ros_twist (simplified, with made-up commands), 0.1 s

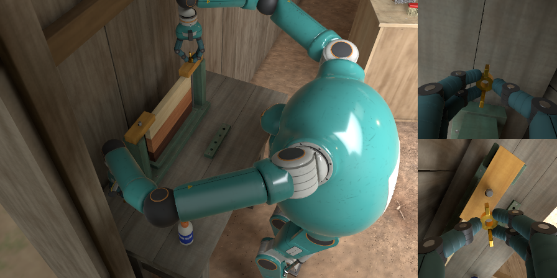R 531 -171 315, -1 0 -100, -82 -57 1, 11, tips 0 -15 145, 12 14 146, -12 11 146. L 541 301 67, 0 0 -100, 99 16 1, 11, tips 0 14 145, 12 -15 146, -12 -13 146. Base. Camera -11 824 1162, 28 -60 -75, -91 -42 0

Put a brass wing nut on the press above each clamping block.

right_twist: {linear: {x: 0.000, y: 0.000, z: 0.000}, angular: {x: 0.00, y: 0.00, z: 0.00}}
right_gripper: {position: 0.000}
right_thumb: {thumb_x: 0.000, thumb_y: 0.000, thumb_z: 0.000}
right_index: {index_x: 0.000, index_y: 0.000, index_z: 0.000}
right_middle: {middle_x: 0.000, middle_y: 0.000, middle_z: 0.000}
left_twist: {linear: {x: 0.003, y: -0.005, z: 0.185}, angular: {x: -0.02, y: 0.02, z: 0.72}}
left_gripper: {position: 0.000}
left_thumb: {thumb_x: 0.000, thumb_y: 0.000, thumb_z: 0.000}
left_index: {index_x: 0.000, index_y: 0.000, index_z: 0.000}
left_middle: {middle_x: 0.000, middle_y: 0.000, middle_z: 0.000}
cmd_vel: {linear: {x: 0.000, y: 0.000}, angular: {z: 0.00}}
